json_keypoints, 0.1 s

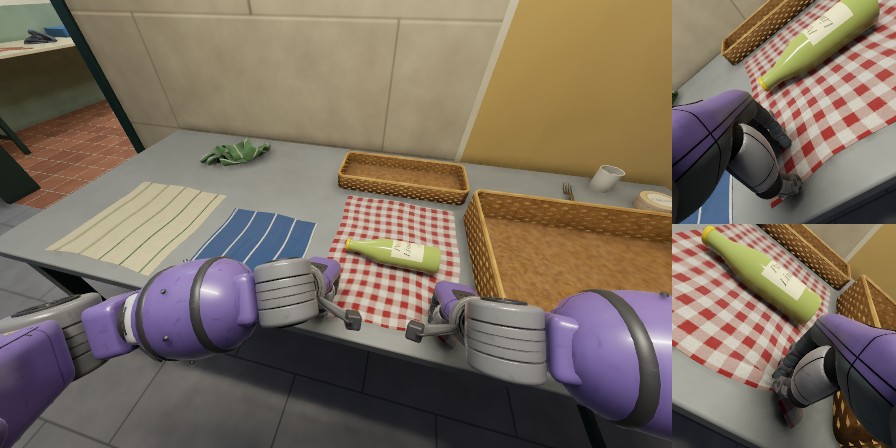R 437 -102 15, 1 -1 -100, 100 0 1, 0, tips 17 45 122, 21 56 126, 6 51 124, -13 49 122. L 434 104 15, 2 0 -100, -100 0 -2, 34, tips 15 -23 124, 21 -71 126, 4 -72 126, -12 -72 121. Base. Head 14 43. Camera 180 21 471, 71 18 -68, 25 -97 0
{"right": {"points": [436.0, -101.3, 135.2, 426.6, -102.3, 15.2, 446.6, -102.3, 15.3], "thumb": [16.9, 45.2, 122.0], "index": [21.4, 56.2, 125.9], "middle": [5.9, 51.4, 124.4], "ring": [-12.9, 48.6, 121.8]}, "left": {"points": [432.1, 103.2, 135.5, 407.6, 103.6, 15.0, 461.2, 103.6, 16.0], "thumb": [14.5, -22.8, 124.3], "index": [21.1, -71.3, 125.7], "middle": [3.7, -71.6, 125.6], "ring": [-12.3, -71.7, 121.5]}, "base": [0.0, 0.0, 0.000], "head": [0.251, 0.752]}

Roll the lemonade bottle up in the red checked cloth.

{"right": {"points": [436.4, -101.2, 132.0, 426.4, -102.4, 12.0, 446.4, -102.4, 12.0], "thumb": [20.7, 79.5, 100.6], "index": [19.1, 28.5, 111.8], "middle": [5.2, 41.0, 118.6], "ring": [-12.9, 49.3, 121.8]}, "left": {"points": [431.8, 103.4, 132.2, 410.9, 103.8, 11.8, 457.7, 103.8, 12.7], "thumb": [15.5, -27.8, 123.9], "index": [21.0, -66.8, 125.2], "middle": [3.6, -69.5, 125.6], "ring": [-12.3, -67.9, 121.4]}, "base": [0.1, -0.2, 0.000]}
